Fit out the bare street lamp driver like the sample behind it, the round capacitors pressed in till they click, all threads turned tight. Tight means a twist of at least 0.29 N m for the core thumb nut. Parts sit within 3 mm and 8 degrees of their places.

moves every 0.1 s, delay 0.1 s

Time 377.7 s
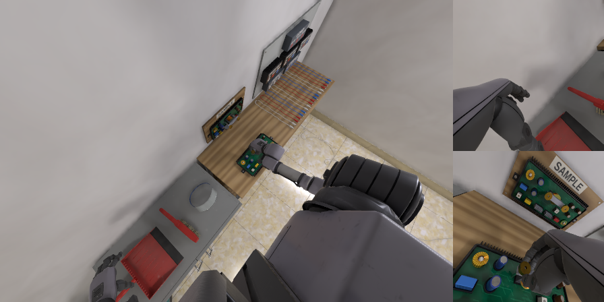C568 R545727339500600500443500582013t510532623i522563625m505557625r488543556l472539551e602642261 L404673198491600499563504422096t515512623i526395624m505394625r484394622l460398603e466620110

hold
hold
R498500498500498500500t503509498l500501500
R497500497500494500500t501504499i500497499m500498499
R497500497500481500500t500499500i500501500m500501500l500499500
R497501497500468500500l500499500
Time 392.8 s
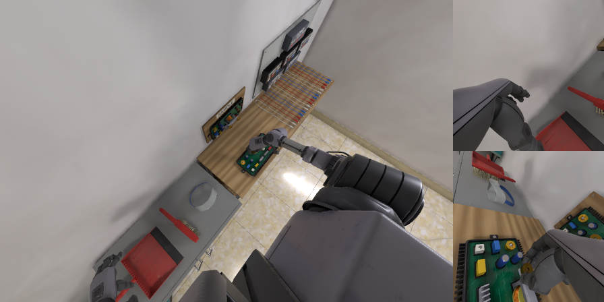C568 R544727337500600499400500500014t513532624i522561625m505561625r488542556l472539551e606635285 L404673198491600499563504422096t515512623i526395624m505394625r484394622l460398603e466620110

R499500500501519500500
R499500501501519500500
R499500501500519500500
R499500501500519500500
R499500501500519500500
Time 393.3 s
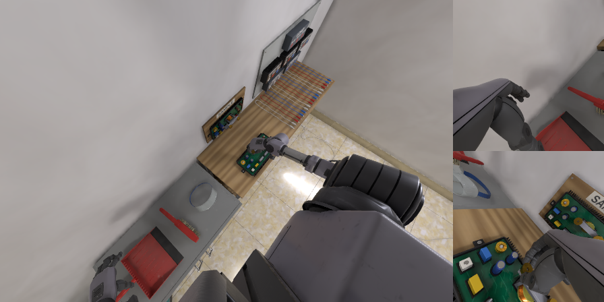C568 R544727337500600499406500534014t513532624i522561625m505561625r488543556l472540551e608636277 L404673198491600499563504422096t515512623i526395624m505394625r484394622l460398603e466620110

R499500501501519500500
R499500501501519499500t511547471m500476486
R499500501500520499500
R499500501500520500500
R499500500500519500500
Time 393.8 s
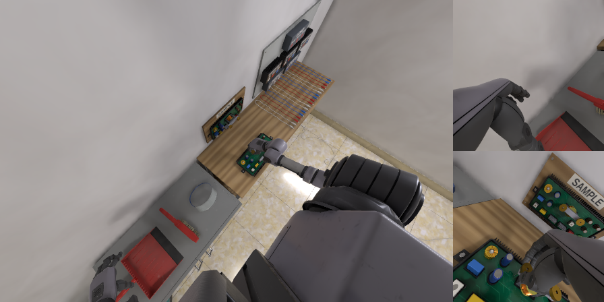C568 R544727338500600499423501564014t516532624i522561625m505560625r488543556l472540551e606639267 L404673198491600499563504422096t515512623i526395624m505394625r484394622l460398603e467620110

R499500500500519500500
R499500500501520500500
R499500500501519500500
R499500500500519500500
R499500501500520499500
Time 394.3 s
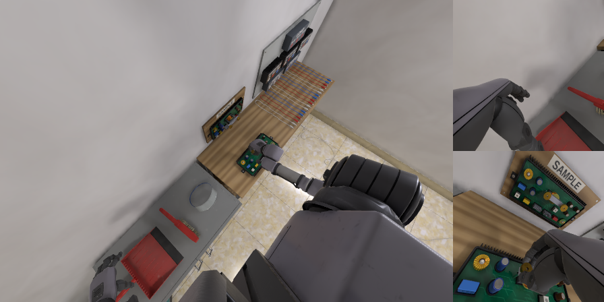C568 R544727338500600500449500586014t516532624i522561625m505560625r488543556l472540551e601643260 L404673198491600499563504422096t515512623i526395624m505394625r484394622l460398603e466620110

R499500501500519499500
R499500501500519500500
R499500501500520500500t507546472i498474488
R499500501500520499500
R499500501500520499500
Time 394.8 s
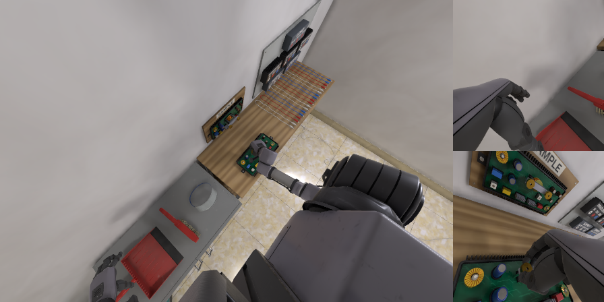C568 R544727338500600500482500598014t516532624i522561625m505560625r488543556l472540551e595645256 L404673198491600499563504422096t515512623i526395624m505394625r484394622l460398603e466620110

R499500501500519500500
R500500501500519500500
R500500501500519499500
R500500501500518499500
R500500501500513500500
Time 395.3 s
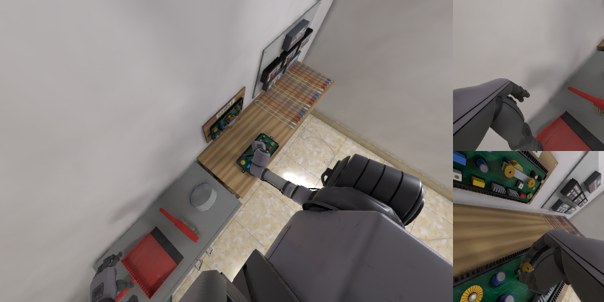C568 R544727338500600500516500599014t515532624i522561625m505561625r488543556l472540551e588648254 L404673198491600499563504422096t515512623i526395624m505394625r484394622l460398603e467620110

R500500501499508500500
R500500501499507499500
R500500501500507499500
R500499500500506500500
R500499500500509500500
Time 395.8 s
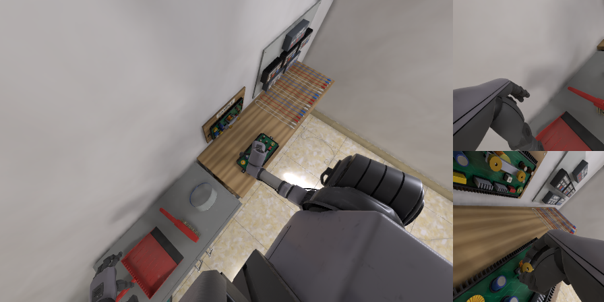C568 R544727338500600500531500595014t514532624i522561625m505561625r488543556l472540551e584650254 L404673198491600499563504422096t515512623i526395624m505394625r484394622l460398603e467620110

R500500501500514500500
R500500501500515500500
R500500501499512499500
R500499500499508499500
R500499500500507500500
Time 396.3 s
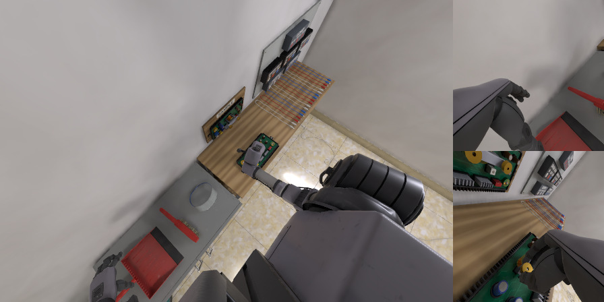C568 R544727338500600499550500587014t514532624i522561625m505561625r488543556l472540551e579651255 L404673198491600499563504422096t515512623i526395624m505394625r484394622l460398603e467620110

R500500500500507500500
R500500500500507500500
R500500500500505500500
hold
hold
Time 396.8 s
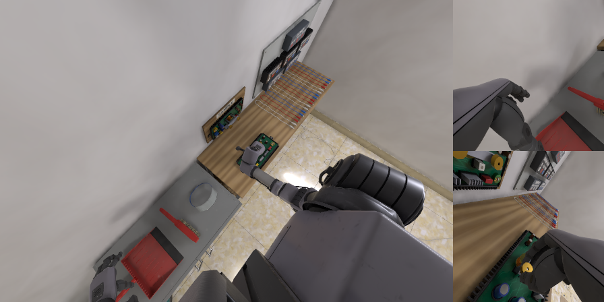C568 R544727338500600500558500581014t514532624i522561625m505561625r488543556l472540551e576651256 L404673198491600499563504422096t515512623i526395624m505394625r484394622l460398603e467620110

R501500500500509500500
R501500500500516500500
R501499500499519500500
R501500500499520500500
R501500500500520499500
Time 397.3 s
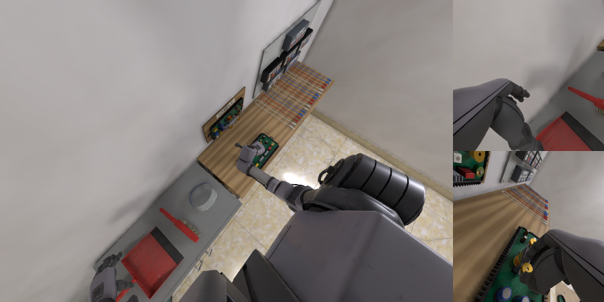C568 R544727338499600500574501567014t514532624i522561625m505561625r488543556l472540551e573652259 L404673198491600499563504422096t515512623i526395624m505394625r484394622l460398603e467620110

R501499500500519499500
R501500500500519500500
R501500500500519500500t511546472
R501499500499520500500
R501499499499519500500
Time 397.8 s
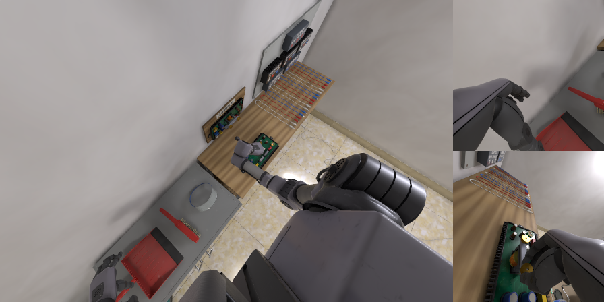C568 R544727338500600500593500537014t514532624i522561625m505561625r488543556l472540551e566653264 L404673198491600499563504422096t515512623i526395624m505394625r484394622l460398603e467620110

R501500500500514499500
R501500500500510499500
R501499499500508500500
R501500500500500500500
hold
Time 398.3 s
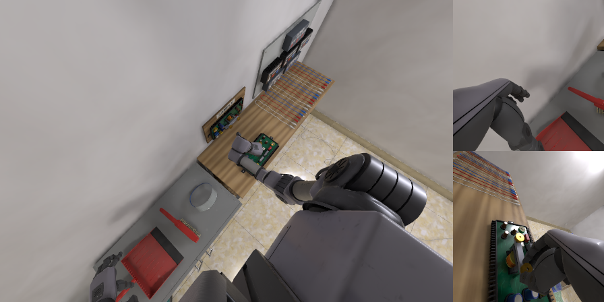C568 R544727338500600500598500518014t514532624i522561625m505561625r488543556l472540551e562652269 L404673198491600499563504422096t515512623i526395624m505394625r484394622l460398603e467620110

hold
hold
hold
R501500500500505500500
R501499500500510500500
R501499500500512500500
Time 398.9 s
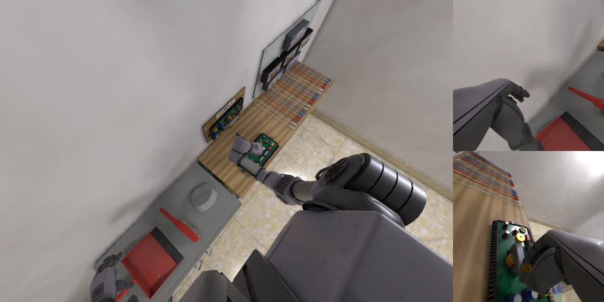C568 R544727338500600500598500519014t515532624i522561625m505561625r488543556l472540551e562652269 L404673198491600499563504422096t515512623i526395624m505394625r484394622l460398603e467620110

R501499500500512500500
R501499500500513500500
R501499500500513500500
R500500500500496500500
hold
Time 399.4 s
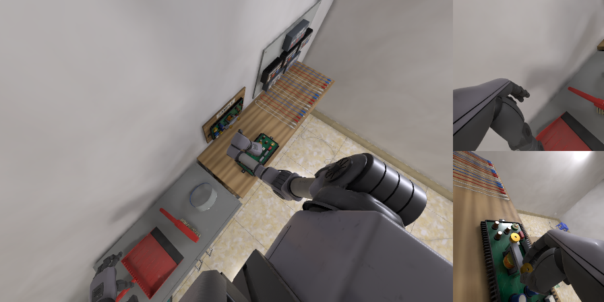C568 R544727338500600500600500498014t513531624i522561625m505561625r488543556l472540551e559652274 L404673198491600499563504422096t515512623i526395624m505394625r484394622l460398603e467620110

hold
R500500500500500500500
hold
R501500500500502500500
R501499500500507500500
